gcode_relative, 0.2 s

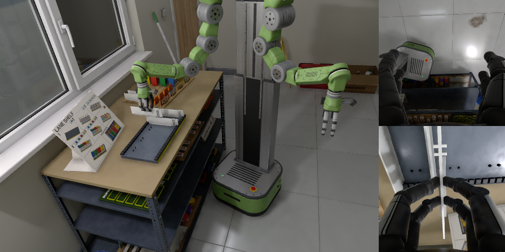R 499 -391 139, 0 1 -100, 96 28 0, 0, tips 18 -7 146, 18 7 146, -18 8 146, -18 -7 146. L 214 528 167, 0 0 -100, 97 26 0, 126, tips 18 74 147, 18 -74 147, -18 -74 147, -18 74 147. Base. Camera 1421 744 957, -62 -55 -56, -61 79 -10

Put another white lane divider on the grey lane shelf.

T1 G91 G1 X0.0 Y0.5 Z0.2 A0.0 B0.0 C0.0 S0.6
T2 G91 G1 X-0.1 Y0.5 Z-0.3
M100 (base) 45.2 14.0 0.3
